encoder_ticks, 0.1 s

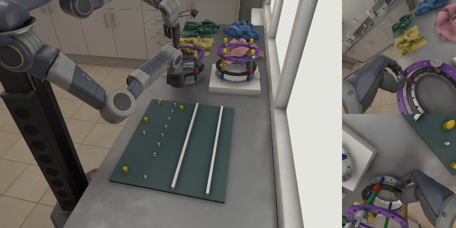R joints -4 53 -63 66 60 -63 152, 495 211 52, 12 94 -31, -4 -31 -95, 0, tips 15 39 124, 24 53 126, 6 53 126, -10 43 56, -22 42 51. L joints 53 95 -100 98 68 -106 134, 458 359 139, 0 0 -100, 4 -100 0, 20, tips 15 -28 125, 24 -62 126, 6 -64 126, -10 -40 66, -21 -40 59. Torso joints 660. Base. Camera 548 -823 641, -9 78 -62, 100 8 -4
2000,2648,1336,2797,2735,1332,3783,0,15,39,124,24,53,126,6,53,126,-10,43,56,-22,42,51,2653,3130,909,3158,2817,846,3578,20,15,-28,125,24,-62,126,6,-64,126,-10,-40,66,-21,-40,59,660,0,0,2048

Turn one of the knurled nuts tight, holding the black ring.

1999,2650,1336,2796,2736,1328,3784,0,17,65,112,22,44,122,4,28,107,-10,43,56,-22,42,51,2678,3168,879,3203,2809,921,3515,4,16,-37,122,24,-59,124,6,-61,125,-10,-40,63,-21,-40,56,659,0,0,2048
